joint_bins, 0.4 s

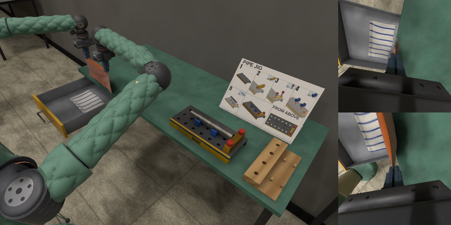R joints 109 14 -97 85 108 -89 -4, 795 127 1024, 1 0 -100, 96 -27 1, 3. L joints 118 47 -112 89 108 -89 113, 854 334 1026, 1 0 -100, 96 -27 1, 2. Torso joints 514. Base. Camera -26 -710 1665, 68 35 -64, 48 -87 4

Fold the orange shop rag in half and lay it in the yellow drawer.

131 123 132 159 131 135 163 13 141 162 124 171 121 124 140 0 128 128 128 128
